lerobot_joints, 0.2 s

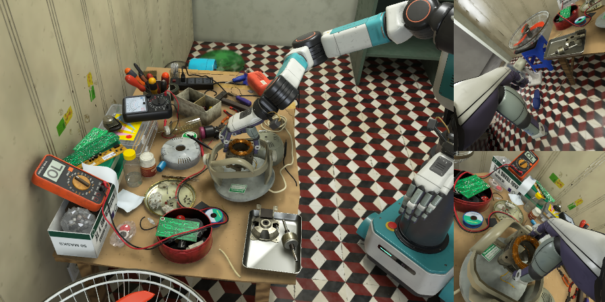R joints 46 54 -39 103 26 -89 77, 585 -378 138, 1 0 -100, 70 -71 0, 73, tips 15 0 123, 23 88 123, 5 87 123, -8 29 65, -17 31 57. L joints 15 -1 -21 144 -13 -114 12, 413 93 188, -2 0 -100, -100 0 2, 93, tips 15 10 122, 21 -103 119, 4 -105 123, -13 -106 119, -28 -102 98. Torso joints 225. Camera 1244 385 976, -48 -60 -64, -78 62 0
{"right_j1.pos": 45.9, "right_j2.pos": 54.5, "right_j3.pos": -39.4, "right_j4.pos": 103.2, "right_j5.pos": 25.8, "right_j6.pos": -88.7, "right_j7.pos": 76.9, "right_grip.pos": 78, "right_thumb_x.pos": 15.1, "right_thumb_y.pos": 0.0, "right_thumb_z.pos": 123.4, "right_index_x.pos": 23.3, "right_index_y.pos": 88.0, "right_index_z.pos": 122.7, "right_middle_x.pos": 5.4, "right_middle_y.pos": 87.0, "right_middle_z.pos": 122.9, "right_ring_x.pos": -7.6, "right_ring_y.pos": 28.8, "right_ring_z.pos": 64.8, "right_little_x.pos": -16.6, "right_little_y.pos": 30.8, "right_little_z.pos": 56.7, "left_j1.pos": 15.3, "left_j2.pos": -1.0, "left_j3.pos": -20.9, "left_j4.pos": 144.0, "left_j5.pos": -12.7, "left_j6.pos": -113.5, "left_j7.pos": 12.4, "left_grip.pos": 100, "left_thumb_x.pos": 15.0, "left_thumb_y.pos": 9.7, "left_thumb_z.pos": 122.0, "left_index_x.pos": 21.3, "left_index_y.pos": -103.4, "left_index_z.pos": 119.1, "left_middle_x.pos": 4.0, "left_middle_y.pos": -104.9, "left_middle_z.pos": 122.9, "left_ring_x.pos": -12.6, "left_ring_y.pos": -105.6, "left_ring_z.pos": 119.4, "left_little_x.pos": -28.4, "left_little_y.pos": -101.5, "left_little_z.pos": 98.4, "t1.pos": 224.8}

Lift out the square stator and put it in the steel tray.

{"right_j1.pos": 46.2, "right_j2.pos": 54.6, "right_j3.pos": -39.1, "right_j4.pos": 103.4, "right_j5.pos": 26.6, "right_j6.pos": -89.2, "right_j7.pos": 76.6, "right_grip.pos": 62, "right_thumb_x.pos": 17.8, "right_thumb_y.pos": 55.8, "right_thumb_z.pos": 107.4, "right_index_x.pos": 21.1, "right_index_y.pos": 57.4, "right_index_z.pos": 120.0, "right_middle_x.pos": 6.0, "right_middle_y.pos": 59.1, "right_middle_z.pos": 115.9, "right_ring_x.pos": -8.0, "right_ring_y.pos": 28.3, "right_ring_z.pos": 64.0, "right_little_x.pos": -16.2, "right_little_y.pos": 30.7, "right_little_z.pos": 57.4, "left_j1.pos": 15.2, "left_j2.pos": -0.9, "left_j3.pos": -20.9, "left_j4.pos": 144.1, "left_j5.pos": -12.7, "left_j6.pos": -113.5, "left_j7.pos": 12.4, "left_grip.pos": 100, "left_thumb_x.pos": 15.0, "left_thumb_y.pos": 9.7, "left_thumb_z.pos": 122.0, "left_index_x.pos": 21.3, "left_index_y.pos": -103.4, "left_index_z.pos": 119.1, "left_middle_x.pos": 4.0, "left_middle_y.pos": -104.9, "left_middle_z.pos": 122.9, "left_ring_x.pos": -12.6, "left_ring_y.pos": -105.6, "left_ring_z.pos": 119.4, "left_little_x.pos": -28.4, "left_little_y.pos": -101.5, "left_little_z.pos": 98.4, "t1.pos": 225.1}
